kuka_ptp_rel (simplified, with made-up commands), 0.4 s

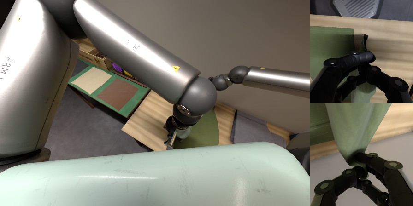R joints 93 71 -115 116 -39 -28 69, 573 -344 912, 56 4 -82, 47 80 36, 2, tips 0 -5 142, 23 0 144, 0 14 149, -23 -12 140. L joints 114 -13 -96 122 -69 14 100, 243 -103 1008, 0 1 -100, 59 81 1, 0, tips 0 5 142, 23 8 140, 0 -11 148, -23 5 142. Torso joints 766. Base. Head -5 58. Camera 124 -8 1478, 52 -4 -85, -9 -100 0

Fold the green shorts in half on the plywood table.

R: PTP_REL {A1 -0.22, A2 -1.05, A3 0.22, A4 -0.33, A5 -0.05, A6 -0.36, A7 0.40}
R: GRIP(0.0)
L: PTP_REL {A1 0.07, A2 0.49, A3 -0.08, A4 0.41, A5 -0.10, A6 -0.15, A7 0.09}
SET_base({forward -1.0, left -1.1, turn_left -0.24})
